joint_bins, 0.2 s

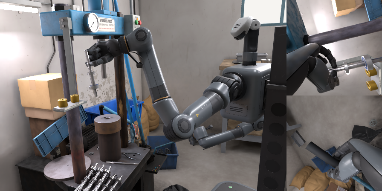R joints -4 11 -54 90 -49 -91 -90, 431 -154 513, 79 -61 0, -12 -16 -98, 17, tips 17 30 124, 25 63 125, 6 64 125, -14 64 121. L joints 10 64 46 117 27 -89 -42, 400 668 1083, 14 90 -42, -99 9 -14, 0, tips 17 -35 108, 25 -55 109, 6 -46 63, -14 -43 57. Torso joints 406. Base. Camera -315 1150 1168, 66 -71 -24, -74 -67 -4

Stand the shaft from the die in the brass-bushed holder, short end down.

128 128 128 128 128 128 128 45 128 128 128 128 128 128 128 128 128 128 128 128 132 133 149 111 143 134 107 0 128 128 128 128 128 128 128 128 128 128 128 128 128 128 128 128
